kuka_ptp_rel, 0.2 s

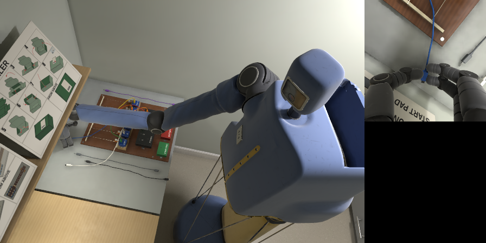R joints 37 8 4 55 -30 -92 -88, 950 -371 34, -1 -9 -100, -35 93 -8, 5, tips 0 -16 159, 15 12 160, -15 13 160. Torso joints 934. Base. Camera 510 478 1557, -13 -54 -83, -99 5 12

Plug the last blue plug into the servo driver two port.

PTP_REL {A1 -5.72, A2 -0.16, A3 1.61, A4 12.14, A5 -0.37, A6 1.09, A7 2.64}
GRIP(0.0)
